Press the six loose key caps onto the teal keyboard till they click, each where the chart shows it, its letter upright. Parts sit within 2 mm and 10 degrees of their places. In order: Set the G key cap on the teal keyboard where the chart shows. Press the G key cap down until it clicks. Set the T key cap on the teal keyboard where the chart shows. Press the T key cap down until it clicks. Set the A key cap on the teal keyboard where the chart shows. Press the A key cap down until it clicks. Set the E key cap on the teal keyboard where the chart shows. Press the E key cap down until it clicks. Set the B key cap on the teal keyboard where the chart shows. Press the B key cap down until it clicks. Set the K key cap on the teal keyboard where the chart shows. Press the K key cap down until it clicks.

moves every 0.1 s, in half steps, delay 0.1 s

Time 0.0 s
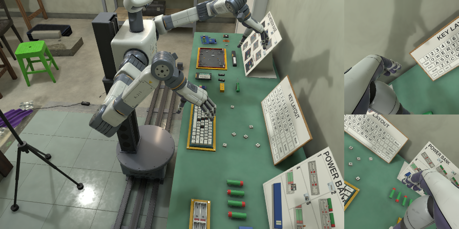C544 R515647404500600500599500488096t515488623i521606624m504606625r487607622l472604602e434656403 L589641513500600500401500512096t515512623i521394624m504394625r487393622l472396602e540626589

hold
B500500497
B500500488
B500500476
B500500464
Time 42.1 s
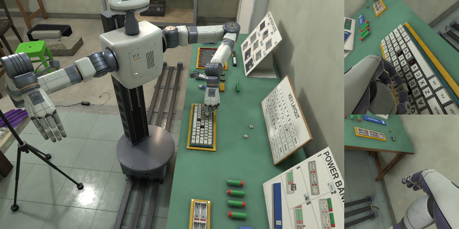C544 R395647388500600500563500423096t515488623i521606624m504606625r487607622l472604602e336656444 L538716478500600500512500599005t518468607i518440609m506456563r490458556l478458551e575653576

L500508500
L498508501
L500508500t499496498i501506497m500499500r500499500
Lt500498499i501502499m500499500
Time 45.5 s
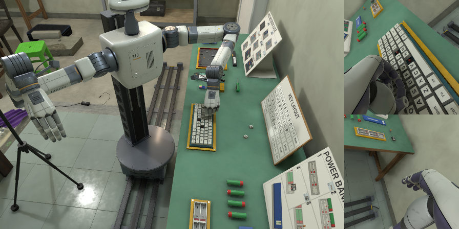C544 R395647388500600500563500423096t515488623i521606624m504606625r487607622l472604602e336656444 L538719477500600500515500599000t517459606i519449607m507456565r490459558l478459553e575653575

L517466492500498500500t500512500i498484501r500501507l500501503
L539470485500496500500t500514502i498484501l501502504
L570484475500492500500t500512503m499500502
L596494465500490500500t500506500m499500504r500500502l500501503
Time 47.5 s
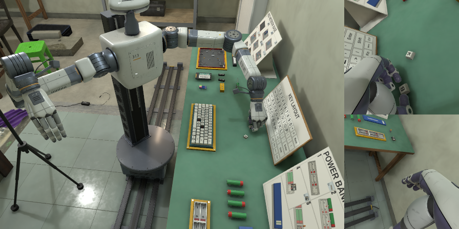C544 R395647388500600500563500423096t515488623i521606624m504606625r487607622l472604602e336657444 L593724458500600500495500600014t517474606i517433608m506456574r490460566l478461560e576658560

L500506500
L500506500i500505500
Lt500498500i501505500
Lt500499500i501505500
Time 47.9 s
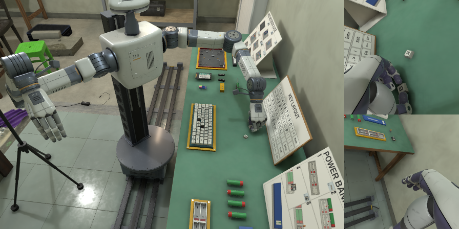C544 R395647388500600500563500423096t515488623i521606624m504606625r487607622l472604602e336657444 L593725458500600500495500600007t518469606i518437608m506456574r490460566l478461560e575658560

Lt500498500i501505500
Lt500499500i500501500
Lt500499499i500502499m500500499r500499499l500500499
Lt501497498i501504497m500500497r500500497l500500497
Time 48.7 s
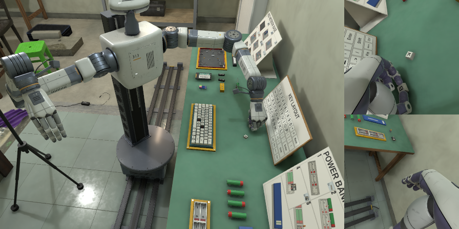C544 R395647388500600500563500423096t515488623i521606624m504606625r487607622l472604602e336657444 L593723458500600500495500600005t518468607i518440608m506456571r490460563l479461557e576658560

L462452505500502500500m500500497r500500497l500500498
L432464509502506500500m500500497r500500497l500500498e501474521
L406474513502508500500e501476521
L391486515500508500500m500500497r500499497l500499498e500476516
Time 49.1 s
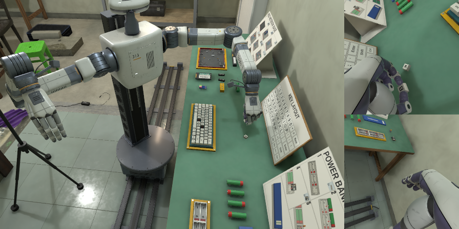C544 R395647388500600500563500423096t515488623i521606624m504606625r487607622l472604602e336656444 L582714459500600500497500600005t518468607i518440609m506456567r491460560l479460554e576653563

L384496516500508500500e500488508
L383500515500510502500e500492502
L383500515500510502500m500499498r499499499l500499498
L383500515500508500500
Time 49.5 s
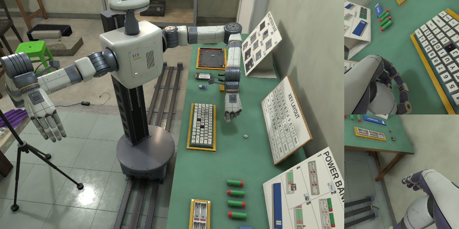C544 R395647388500600500563500423096t515488623i521606624m504606625r487607622l472604602e336656444 L558713462500600500504500600005t518468607i518440609m506456564r491459557l479459552e576650566

L383500515502508500500
L395502514502508500500t499494497i501508496r500499499
L410504512500508502500
L436512508500506502500
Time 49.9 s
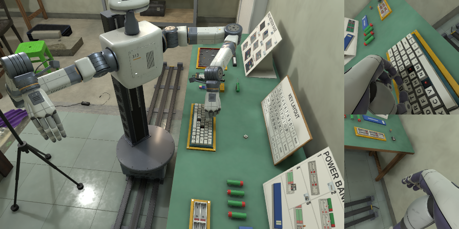C544 R395647388500600500563500423096t515488623i521606624m504606625r487607622l472604602e336656444 L535713465501600500509500600005t518468607i518440609m506455563r490458556l478458551e576649562

L459520506
L481518503
L494508500
hold
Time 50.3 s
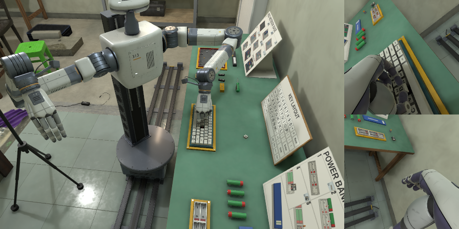C544 R395647388500600500563500423096t515488623i521606624m504606625r487607622l472604602e336656444 L527716466500600500511500599005t518468607i518440609m506455563r490458556l478458551e575652558

hold
L500502500
L500504498e498494493
L500508498
L500508498
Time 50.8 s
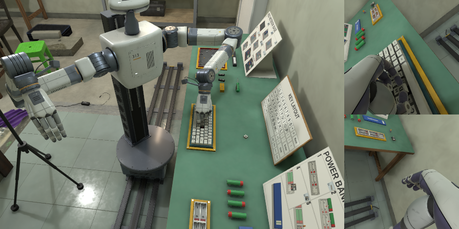C544 R395647388500600500563500423096t515488623i521606624m504606625r487607622l472604602e336656444 L527716466500600500511500599005t518468607i518440609m506455563r490458556l478458551e575652558

L500508500
L500506500t500495498i501506497r500499500
Lt500498499i500502499
L500502500t500501500i500499500r500501500
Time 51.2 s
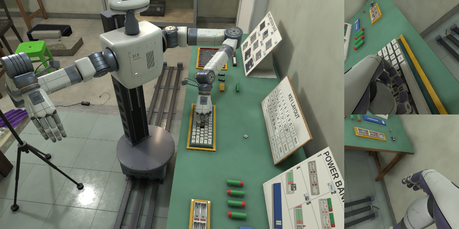C544 R395647388500600500563500423096t515488623i521606624m504606625r487607622l472604602e336656444 L527718466500600500511500599005t518468607i518440609m506455563r490458556l478458551e575652557

L500502500t500504501i500497500r500501500
hold
Lt500502500
Lt500499499
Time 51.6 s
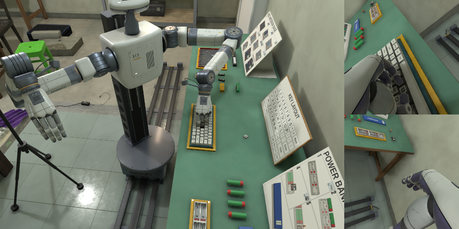C544 R395647388500600500563500423096t515488623i521606624m504606625r487607622l472604602e336656444 L527718466500600500511500599010t517471608i518438609m506455563r490458556l478458551e575652557

Li499499500
Li499498500
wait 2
L502498500t500495500i500504500m500501511r500501510l501503509
L502496500t500495498i501505498m500501510r500501509l501502508
Lt501489495i502511494m500501506r500500505l500501505
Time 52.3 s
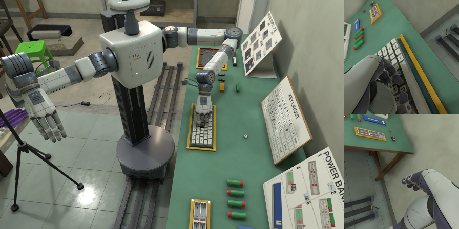C544 R395647388500600500563500423096t515488623i521606624m504606625r487607622l472604602e336656444 L527718466500600500511500599005t517468607i518438609m506457568r490460561l479461555e575652558

L500498500t502484491i503516490m500499498r500499498l500499498
Lt500500502i500503502m500500502r500500502l500500502
Lt499504504i499500505r500501503
Lt499503503i499500504
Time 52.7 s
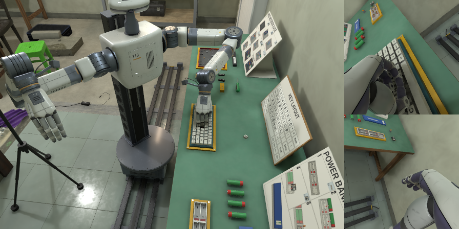C544 R395647388500600500563500423096t515488623i521606624m504606625r487607622l472604602e336656444 L528718466500600500511500599000t518460604i520447606m506457572r490459564l479461558e575652558

Lt500499501i500503501l500500501
Lt500496500
Lt500495500
L500504500t500498499i500502499
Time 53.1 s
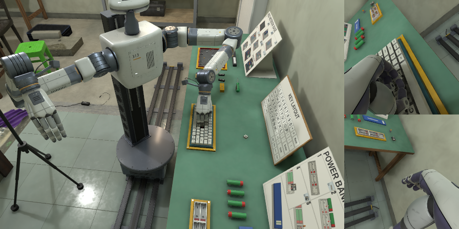C544 R395647388500600500563500423096t515488623i521606624m504606625r487607622l472604602e336656444 L528718466500600500511500599000t518461607i519448608m506457574r490460566l479461560e575652558

L500508500t501496498i501505497m500500497r500500497l501500497
L500510500t500498498i500503498
L500512500m500500497r500500497
L500514500t501491495i501508495m500500497r500500497l500500498
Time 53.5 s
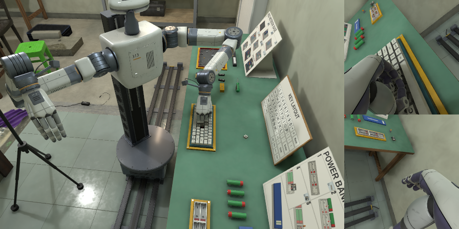C544 R395647388500600500563500423096t515488623i521606624m504606625r487607622l472604602e336656444 L527718465500600500511500599000t517460606i519449607m506457571r490460564l479461557e575652558

L501516502t502484490i503514490m500500497l500500498
Lt503480487i504518487m500500497r500500497l500500498
Lm500500497r500500497l500499498
Lm500500497l500499498
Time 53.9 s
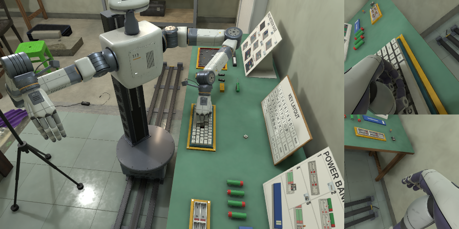C544 R395647388500600500563500423096t515488623i521606624m504606625r487607622l472604602e336656444 L527719465500600499511501599000t517459605i520450606m506457568r491460561l479461555e575653558

Lm500500497r500499497l500499498
L502510500t504481488i504517488
L502494500t503488493i502509493m500500501r500500501l501500500
L502474499t501503499i499494499m500500502r500501504l500500503
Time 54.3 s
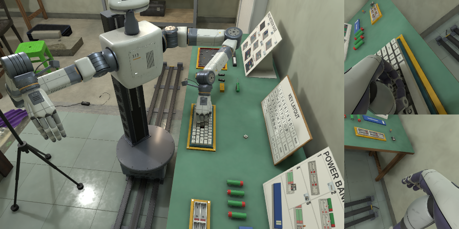C544 R395647388500600500563500423096t515488623i521606624m504606625r487607622l472604602e336656444 L527719465499600499511501599000t517459605i520450607m507457565r491459558l479460553e575653558

L517466490500492498500t501512501i498484501m500500506l500501503
L537470483500484498500i498483501r499500507
L570482468500472500500t499512503i498488502r499499504l500500502
L597494459500460500500t499506501m500500505r500499503l500500502e499494496
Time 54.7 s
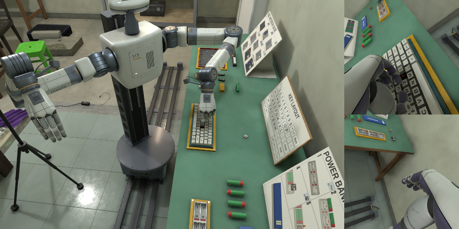C544 R395647388500600500563500423096t515488623i521606624m504606625r487607622l472604602e336656444 L533713463500600500504500600009t518469606i518435607m507457570r490460564l479460556e575650558

L618502450500452500500r500500501e498498485
L621502446500450500500t500501499r500500501l500500502e497498479
L624506445500448500500e494502466
L621512446500450498500e493510457
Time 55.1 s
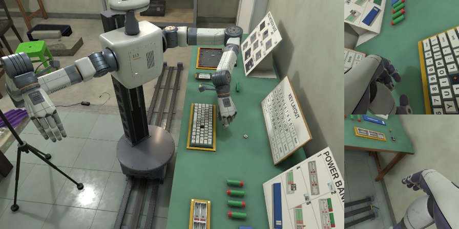C544 R395647388500600500563500423096t515488623i521606624m504606625r487607622l472604602e336656444 L557713453499600500469499595014t517474607i517433608m507457575r490460566l478460558e575650555

L607526453499456498500e491518454
L595538460499460498500l501501501e489516454
L568540470499470498500e492520461
L542534480500482500500
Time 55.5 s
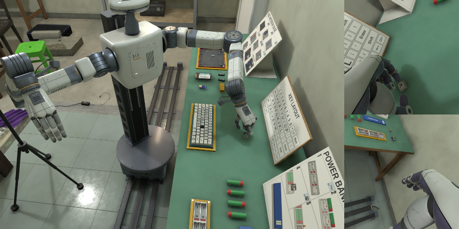C544 R395647388500600500563500423096t515488623i521606624m504606625r487607622l472604602e336657444 L579719444500600500442500581014t517474606i517433608m507457575r490460566l479461559e573652546

L519520490500492500500
hold
hold
hold
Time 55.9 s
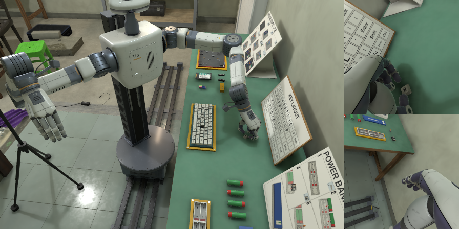C544 R395647388500600500563500423096t515488623i521606624m504606625r487607622l472604602e336656444 L583722442499600500437499578014t517474606i517433608m507457575r490460566l479461560e572655543

L500508500
L500514502
L500514502500502500500
L500510500t501495500i501505500
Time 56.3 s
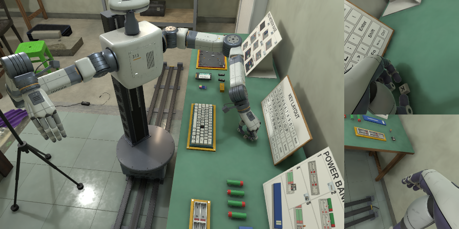C544 R395647388500600500563500423096t515488623i521606624m504606625r487607622l472604602e336656444 L583724442500600500437499578014t517474606i517433608m507457575r490460566l479461560e572656543

hold
L498504500t500496500i500505500
Lt500498500i501505500
Li501505500
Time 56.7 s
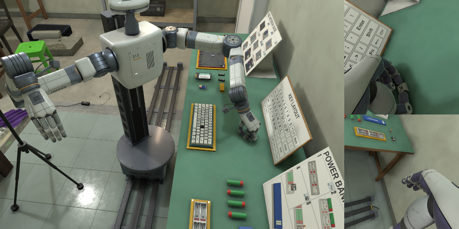C544 R395647388500600500563500423096t515488623i521606624m504606625r487607622l472604602e336656444 L583725442500600500438500578007t518469606i518438608m507457575r490460566l479461560e572656543

Lt500498500i501505500
Lt500501500i500501499
Lt500499499i500502498m500500499r500500499l500500499
Lt500496498i500504497m500500497r500500497l500500498
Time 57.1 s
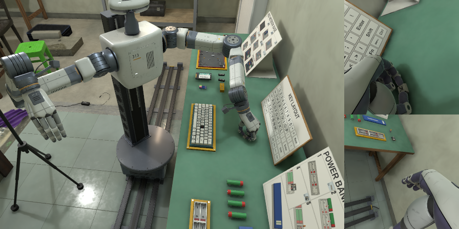C544 R395647388500600500563500423096t515488623i521606624m504606625r487607622l472604602e336656444 L583725442500600500438500578005t518469607i519441608m507457575r490460566l479461560e572656543

L500498500t501494497i501505497l501500497
L500482500i501506497m500500497r500500497
L498462500498502500500t500494497i501507497m500500497r500500497l501499497
L489452503499516498500m500500497r500500497
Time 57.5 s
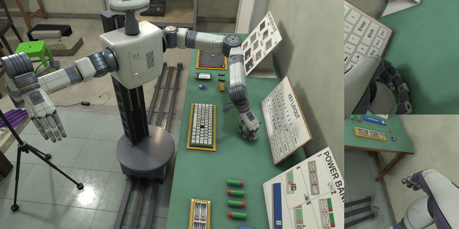C544 R395647388500600500563500423096t515488623i521606624m504606625r487607622l472604602e336656444 L583723442500600500438500579005t518468607i518440608m507457571r490460563l479461557e572656543

L474454506500534498500m500500497r500500497l500500498
L454464511502558500500m500500497r500500497l500500498e507478531
L437474513501580502500
L430486515500590500500m500500497r500499497l500499498
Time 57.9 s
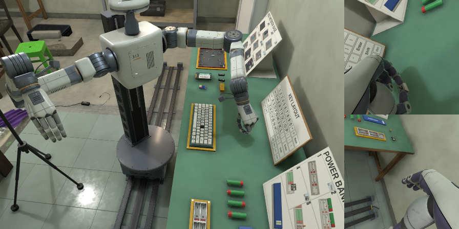C544 R395647388500600500563500423096t515488623i521606624m504606625r487607622l472604602e336657444 L575714444500600500465500594005t518468607i518440608m507457567r490460559l479460554e574652547

L428496515500594500500
L426502516500596502500m500500497l500499498
L426502516501596502500
L421502517501600502500m500499498r500499499l500499499e491530465
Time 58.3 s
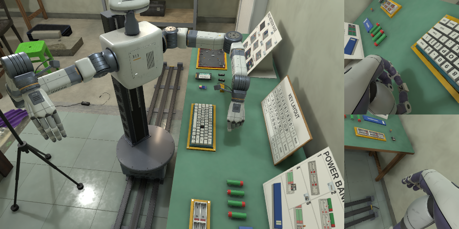C544 R395647388500600500563500423096t515488623i521606624m504606625r487607622l472604602e336657444 L560713447501600500532500595005t518468607i518440608m507457564r490459557l478459552e574655550

L417502518501604502500e485528453
L417502518500604502500e480522439
L419502516501604502500m500499500r499498499e473518427
L424500516502598500500e469512426
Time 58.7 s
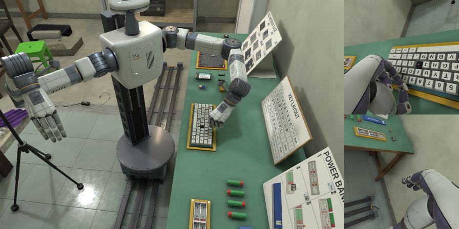C544 R395647388500600500563500423096t515488623i521606624m504606625r487607622l472604602e336656444 L544713450501600499587500549005t518468607i518440608m507456563r490458556l478459551e572660542

L432502514502586500500e468504430
L448510511502566500500e473504445
L465522508502544500500
L483520504502522500500
